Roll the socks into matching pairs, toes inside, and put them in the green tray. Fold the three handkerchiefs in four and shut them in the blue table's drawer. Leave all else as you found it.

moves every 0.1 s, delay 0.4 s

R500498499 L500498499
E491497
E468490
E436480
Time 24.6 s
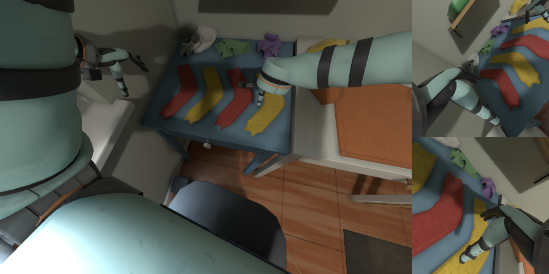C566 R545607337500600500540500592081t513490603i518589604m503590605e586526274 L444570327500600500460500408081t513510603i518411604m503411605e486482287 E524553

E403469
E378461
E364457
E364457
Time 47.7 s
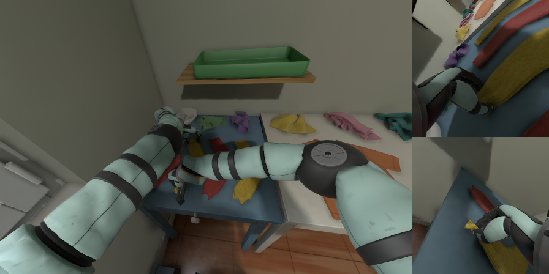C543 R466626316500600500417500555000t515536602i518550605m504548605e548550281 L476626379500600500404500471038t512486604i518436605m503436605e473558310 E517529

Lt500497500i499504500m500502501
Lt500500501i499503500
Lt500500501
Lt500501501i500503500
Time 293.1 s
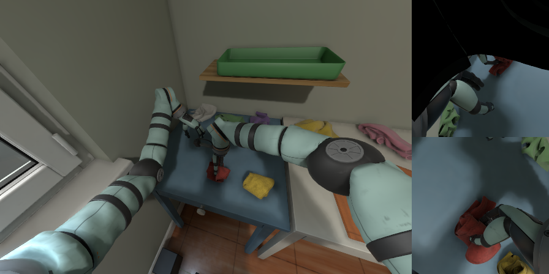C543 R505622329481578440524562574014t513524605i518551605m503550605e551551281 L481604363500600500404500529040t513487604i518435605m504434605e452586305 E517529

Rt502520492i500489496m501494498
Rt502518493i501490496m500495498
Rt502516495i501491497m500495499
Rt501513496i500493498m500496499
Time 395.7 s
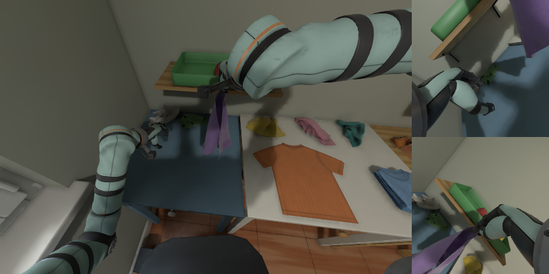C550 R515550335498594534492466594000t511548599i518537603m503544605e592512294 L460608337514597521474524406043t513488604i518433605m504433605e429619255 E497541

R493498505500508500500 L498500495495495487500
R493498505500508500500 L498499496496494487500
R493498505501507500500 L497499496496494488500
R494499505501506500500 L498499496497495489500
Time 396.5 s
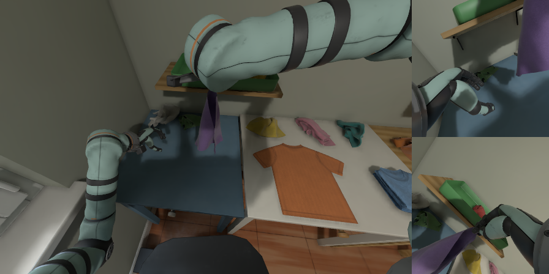C550 R508551341506594534513465593000t511548599i518537603m503544605e576507297 L459608334547588512498515401043t513488604i518433605m504433605e428621249 E497541

R495498505501507501500 L501497496498494488500e500503490
R495499506500507501500 L502497496499493488500e495502489
R495499506500507500500 L502497496499493487500e500504487
R495498505501507500500 L502497496500493487500e502504487
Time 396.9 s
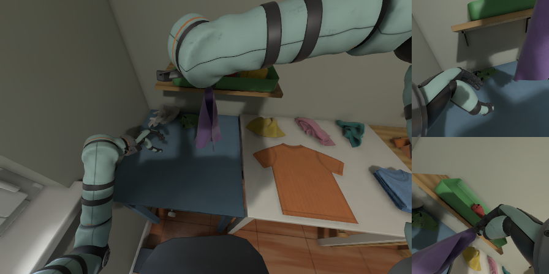C550 R506550343509594533522466591000t511548599i518537603m503544605e569505298 L459608333560579514509511401043t513488604i518433605m504433605e427622245 E497541

R495498505501507500500 L503497496501493488500e499503486
R496499505500506500500 L504497495501493488500e496502486
R496498505500506500500 L504497495500493489500e498501486
R497498505500505500500 L504497496501494490500e503502488
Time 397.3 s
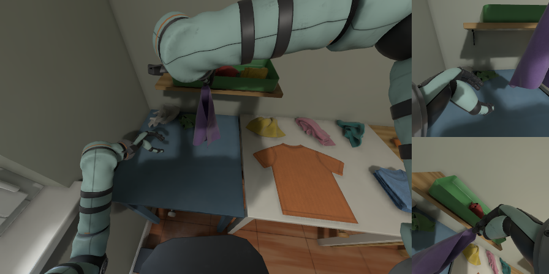C550 R503550346512594532533466588000t511548599i518537603m503544605e562504298 L460607332572566520521506402043t513488604i518433605m504433605e427623240 E497541

R497498504501505500500 L503497497501495491500e504502489
R498499503501504500500 L503497497501495492500e502502491
R498498502500503500500 L503497497501496494500
R499499501500502500500 L502498498501497496500e502501495
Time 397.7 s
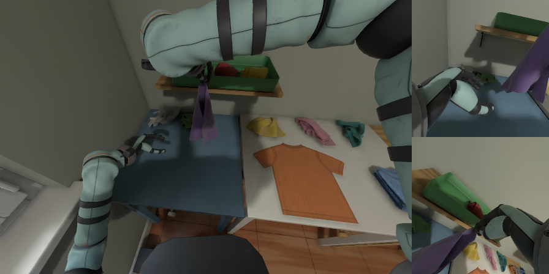C550 R501550349515594531540466585000t511548599i518537603m503544605e557504298 L461606330579554527531503405043t513488604i518433605m504433605e426624235 E497541

L502497499501498497500
hold
R501499499500501501500
hold
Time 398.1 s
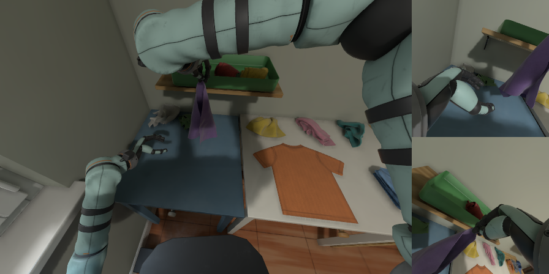C550 R500550351517594530546465582000t511548599i518537603m503544605e552504298 L463605330583544535538500408043t513488604i518433605m504433605e427625230 E497541

R501498499500500500500
R501498499
hold
hold
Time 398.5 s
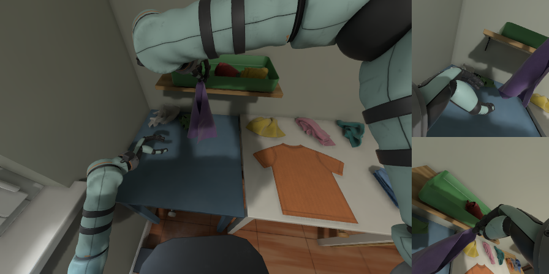C550 R500551351517594530547466581000t511548599i518537603m503544605e552505298 L463604330583542536540500408043t513488604i518433605m504433605e428625229 E497541

L501499499
R502498498 L502499499
hold
hold
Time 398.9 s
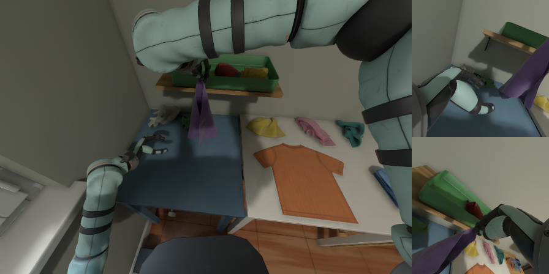C550 R500550351517594530547466582000t511548599i518537603m503544605e552505298 L463604330583542536540500408043t513488604i518433605m504433605e428625229 E497541

R501499499
hold
hold
hold
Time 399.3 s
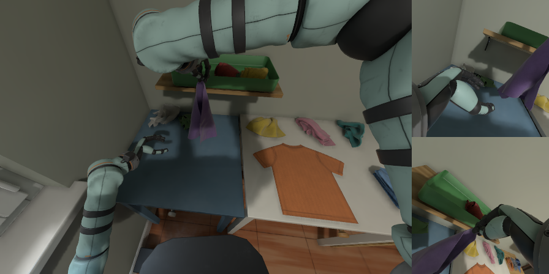C550 R500550351517594530547466582000t511548599i518537603m503544605e552504297 L463605330583542536540500408043t513488604i518433605m504433605e428625229 E497541

hold
L503499499
L505499498500498500500t500499500i500501500e499500499
L509499496500497500500m500501500e502501497
L512498494500496500500t500498500i500502500m500502500e508502496
L516498493500494500500t500495500i500503500e512502494
L518498492500493500500t500498500i500502500m500502500e513502494
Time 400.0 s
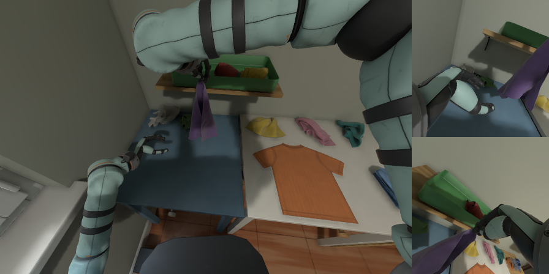C550 R500550351517594530547466582000t511548599i518537603m503544605e552504298 L464605330583542536540500408043t513488604i518433605m504433605e428625229 E497541

L519499492500493500500t500495500i500504500m500502500e514502493
L520498492500493500500t500489498i500508499m500505499e516502494
L520498492500493500500t500498500i500502500m500501500e517501495
L519499493500493501500t500493499i500505499m500504499e516501495
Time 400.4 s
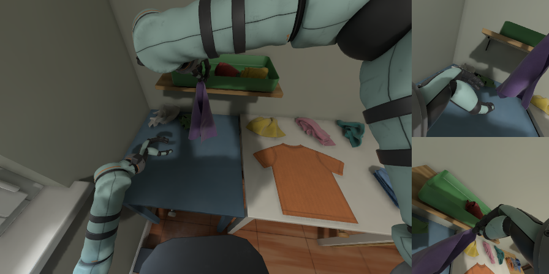C550 R500550351517594530547466582000t511548599i518537603m503544605e552504297 L468605328581542542546500411040t513487604i518435605m504434605e431626227 E497541

L518499494500494500500t500505501i500497501m500500501e513501497
L517499494500494500500t500503500i500499500m500501500e510500499
L517499496500494500500e511500500
L518499497500493500500t500501500m500502500e512500502
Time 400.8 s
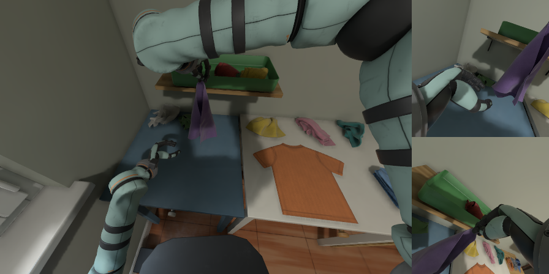C550 R500550351517594530547466582000t511548599i518537603m503544605e552505298 L477605325575542551557500418028t513479604i518440605m504437605e440627223 E497541

L519500499500493500500m500501500e512500504
L519500501500494500500t500499500i500501500m500502500e512500507
L518500502500494500500t500496500i500503500e509499510
L515500503500495500500t500499500i500501500e505499512
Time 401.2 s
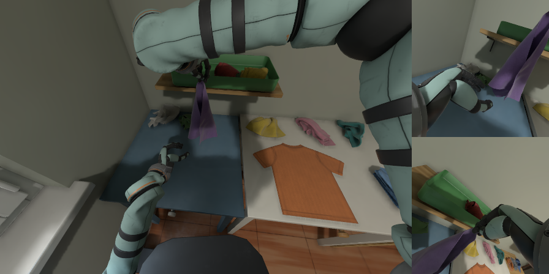C550 R500550351517594530547466582000t511548599i518537603m503544605e552505298 L484605324569542558565500424031t513482604i518439605m504438605e445627222 E497541

L511500505500497500500t500495499i500503499m500502499e502499513
L508500507t500501500i500499500m500499500e500500514
L507499511m500499500e496499519
L507500514500500500500e493498524
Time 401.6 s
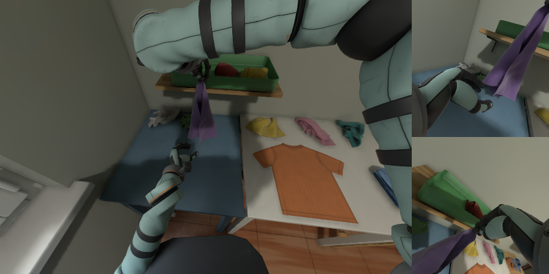C550 R500550351517594530547466582000t511548599i518537603m503544605e552505298 L491605324564542564571500430029t513481604i518440605m504440605e449627224 E497541

L506500516e491497527
L505499516e491496527
L504499513e493496522
L503498509e495497515
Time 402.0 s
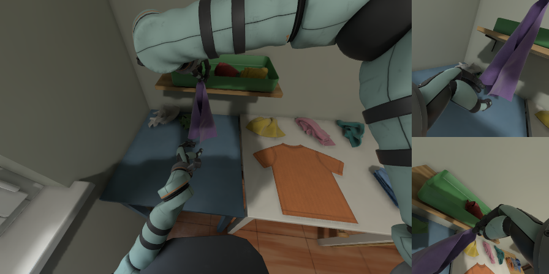C550 R500551351517594530547466582000t511548599i518537603m503544605e552505298 L496606329562542566573500432027t513480604i518441605m504440605e448626234 E497541

L502498504e497498509
hold
hold
hold
